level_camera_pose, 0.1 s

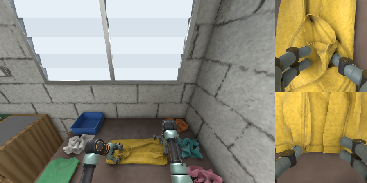R 180 669 392, -2 100 3, 0 -3 100, 60, tips 0 -39 145, 12 38 147, -12 38 147. L -118 676 356, 45 84 30, 7 30 -95, 31, tips 0 25 145, 12 -24 146, -12 -24 147. Base. Head 0 28. Camera 712, 0 47 88, 100 0 0
R545667348498600503500497600060t500500500i500500500m500500500 L470669339545584530507530405031t500500500i500500500m500500500 B500500500 E500500

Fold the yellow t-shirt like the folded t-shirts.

R545667348498600503500497600061m500501500 L471669335546584529508528404039t500504500i500495500m500495500 E500501
